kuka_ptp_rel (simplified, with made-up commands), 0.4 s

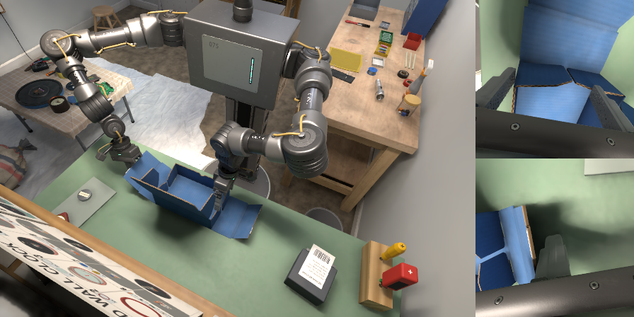R joints 88 50 -115 116 -41 -16 -34, 485 -241 46, 24 34 -91, 7 -94 -33, 0. L joints 94 15 -114 120 -71 -19 103, 441 121 69, 20 0 -98, 98 -2 20, 102. Torso joints 763. Base. Camera 879 313 922, -58 -20 -79, -39 92 5

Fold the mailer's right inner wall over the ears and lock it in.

R: PTP_REL {A1 -3.23, A2 2.65, A3 1.58, A4 3.31, A5 8.53, A6 -3.85, A7 -6.47}
R: GRIP(0.4)
L: PTP_REL {A1 -0.34, A2 -0.03, A3 -0.17, A4 -0.14, A5 0.13, A6 -0.40, A7 -0.11}
L: GRIP(101.5)
SET_torso({t1 3.0})
